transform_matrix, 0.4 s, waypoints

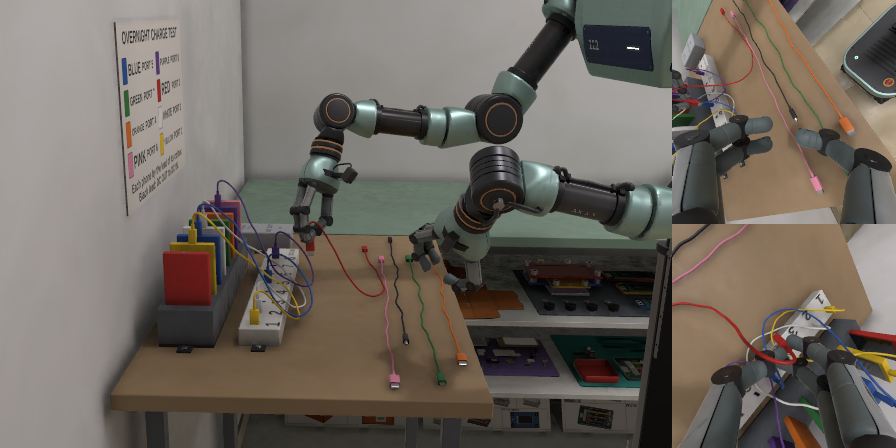R 625 -97 1002, 25 38 -89, 69 57 44, 0, tips 0 -5 143, 12 10 147, -12 -3 143. L 441 124 999, 14 -61 -78, -61 57 -55, 22, tips 0 20 129, 12 -19 130, -12 -19 130. Base. Camera 756 1214 1398, -13 -95 -27, -99 13 1
right matrix: -0.677 0.694 0.245 0.625 0.725 0.573 0.381 -0.097 0.124 0.436 -0.891 1.002; gripper: 0.000; thumb: 0.000 -0.005 0.143; index: 0.012 0.010 0.147; middle: -0.012 -0.003 0.143
left matrix: -0.781 -0.609 0.143 0.441 -0.555 0.569 -0.606 0.124 0.288 -0.553 -0.782 0.999; gripper: 0.022; thumb: 0.000 0.020 0.129; index: 0.012 -0.019 0.130; middle: -0.012 -0.019 0.130
base: 0.000 0.000 0.000

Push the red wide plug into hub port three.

right matrix: -0.676 0.698 0.237 0.635 0.725 0.574 0.381 -0.096 0.130 0.429 -0.894 0.996; thumb: 0.000 0.020 0.126; index: 0.012 -0.017 0.133; middle: -0.012 -0.018 0.134
left matrix: -0.778 -0.614 0.135 0.450 -0.555 0.569 -0.607 0.124 0.295 -0.547 -0.783 0.995
base: 0.051 -0.004 0.100
